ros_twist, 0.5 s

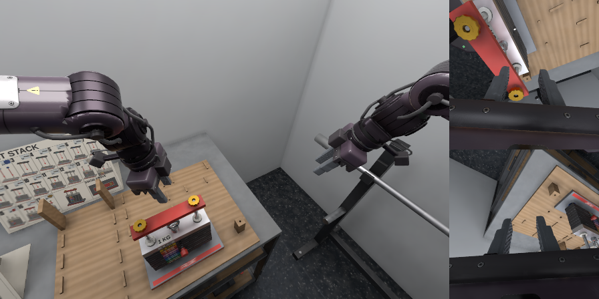R 469 -295 355, 22 33 -92, -87 49 -3, 34. L 432 126 335, 4 -14 -99, 100 -8 5, 42. Base. Camera 138 -8 758, 71 -5 -70, -7 -100 0

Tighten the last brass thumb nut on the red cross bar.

right_twist: {linear: {x: 0.000, y: 0.001, z: 0.000}, angular: {x: 0.00, y: 0.00, z: 0.00}}
right_gripper: {position: 0.034}
left_twist: {linear: {x: 0.022, y: 0.102, z: 0.014}, angular: {x: -0.20, y: 0.05, z: 1.04}}
left_gripper: {position: 0.042}
cmd_vel: {linear: {x: 0.000, y: 0.000}, angular: {z: 0.000}}
